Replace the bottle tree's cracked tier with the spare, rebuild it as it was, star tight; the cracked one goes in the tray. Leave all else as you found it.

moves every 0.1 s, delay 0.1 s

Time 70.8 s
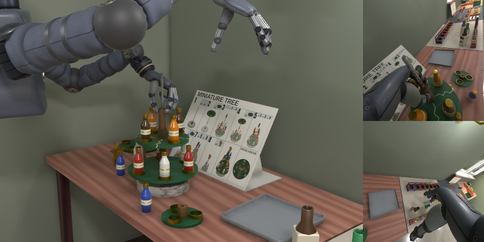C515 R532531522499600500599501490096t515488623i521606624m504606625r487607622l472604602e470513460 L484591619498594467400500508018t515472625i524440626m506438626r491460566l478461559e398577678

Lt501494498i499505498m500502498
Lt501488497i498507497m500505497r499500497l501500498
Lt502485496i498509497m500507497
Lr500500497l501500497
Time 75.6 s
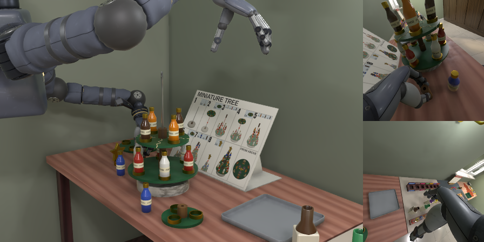C515 R532531522500600500599500490096t515488623i521606624m504606625r487607622l472604602e470513460 L461643660477595477429500570016t515471624i524442626m506439625r490457556l478458551e381586677

L500497500t500502500i500497500m501497500
L500491500t501503500i500496500m500496500
L500485500t500507500i500489500m500493500r500501502l500501501
L500483500i500488499m500492500r500502506l501502505
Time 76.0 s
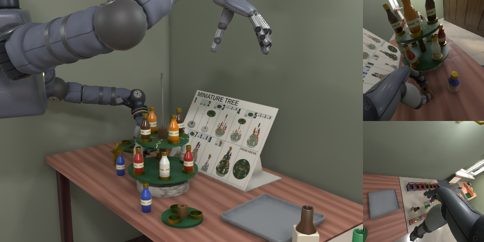C515 R532531522499600500599501490096t515488623i521606624m504606625r487607622l472604602e470513460 L461641660477594477429500570022t515474624i524438626m507436626r490457556l478458551e380585678

L500484500t500503500i500492499r500501504l500501503
L500489500l501502503
Lr500502503l501502503
Lm499500500r500502504
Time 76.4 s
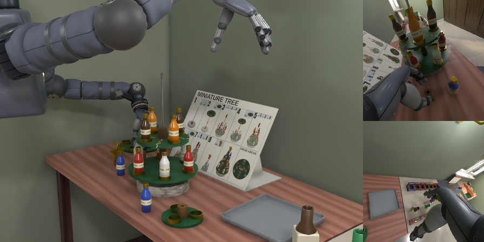C515 R532531522500600500599500490096t515488623i521606624m504606625r487607622l472604602e470513460 L461635660477595477429500570036t515479624i524428625m507428626r490459560l478460555e380584679

hold
Lr500500502l500500502
Le501506495
Lr500499501e502514488
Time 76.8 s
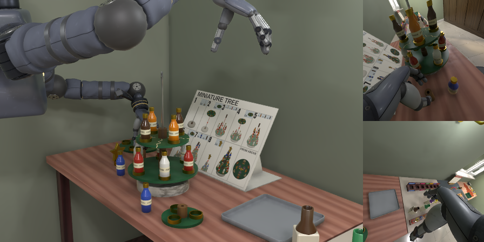C515 R532531522499600500599500490096t515488623i521606624m504606625r487607622l472604602e470513460 L461635660477595477429500570036t515479624i524427625m506428626r490461564l479462558e380584679

Lr500499501l500499501e503518484
Lr500499501e504518482
L500500500e505518481
Le506515482
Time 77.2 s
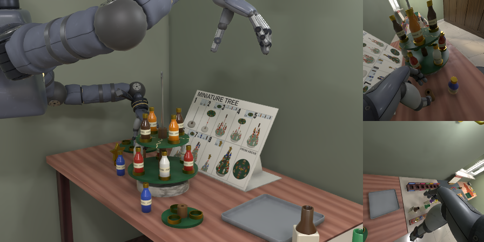C515 R532531522499600500599501490096t515488623i521606624m504606625r487607622l472604602e470513460 L461635660477594476429500570036t515479624i524427625m506428626r490460566l478461560e381590673

Ll501500500
hold
hold
L499499500t500499500i500501500m500501500
